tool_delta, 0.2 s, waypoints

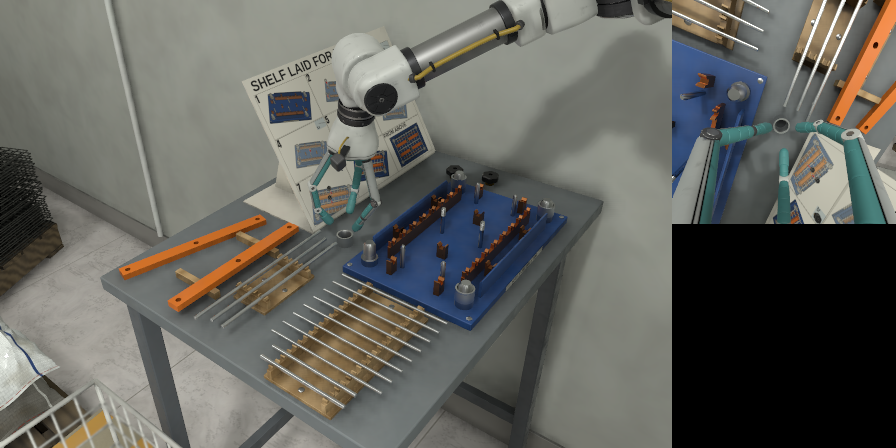R -2 586 922, -10 99 12, -66 -16 74, 41, tips 0 -27 199, 23 13 200, -24 14 200. Base. Camera 640, -2 55 84, 100 3 0

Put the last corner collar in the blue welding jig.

R501498502506507447499t500501500i500500499m500500500 B500500500
